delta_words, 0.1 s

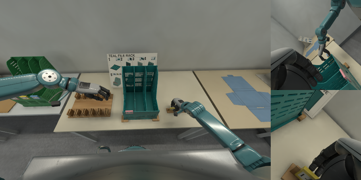R 290 630 304, 0 100 0, -3 0 100, 18, tips 15 31 125, 21 63 126, 4 63 126. L -169 410 253, 31 95 6, -95 31 -8, 18, tips 15 -31 124, 21 -63 125, 4 -63 125. Base. Camera 680, 0 80 60, 100 0 0

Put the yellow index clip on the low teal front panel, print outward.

R down 1 close 10t500506500i500494500m500494500 L right 0t500500500i500501500m500501500 B500500500
